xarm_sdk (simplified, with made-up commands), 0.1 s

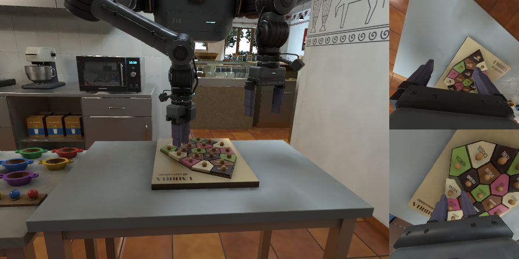R 369 -64 85, 0 0 -100, -79 62 0, 33. L 444 170 205, 0 0 -100, 37 -93 0, 94. Base. Camera 1106 -99 349, -95 10 -29, 10 99 3
right.set_servo_cartesian([369.1, -63.8, 84.9, 180.0, -0.1, -128.1])
right.set_gripper_position(297)
left.set_servo_cartesian([444.4, 169.5, 205.3, -179.8, 0.1, 21.7])
left.set_gripper_position(848)
base.move(0.0, 0.0, 0.0)

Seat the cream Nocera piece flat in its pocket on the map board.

right.set_servo_cartesian([375.8, -70.2, 80.9, 180.1, 0.0, -128.0])
left.set_servo_cartesian([444.2, 169.7, 205.3, -179.8, 0.1, 21.7])
